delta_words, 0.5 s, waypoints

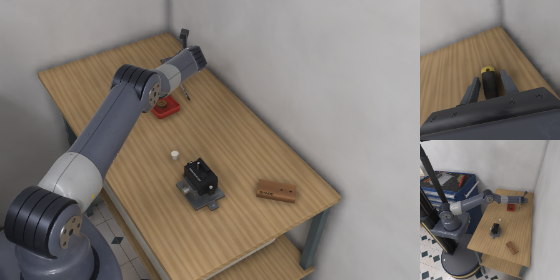R -91 964 1336, -32 60 73, 91 -4 42, 46. Base. Camera 997, 2 70 71, 100 -4 0

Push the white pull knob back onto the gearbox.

R right 5 up 33 near 40 tipnear 7 ccw 18 tipright 19 close 2 B500500500
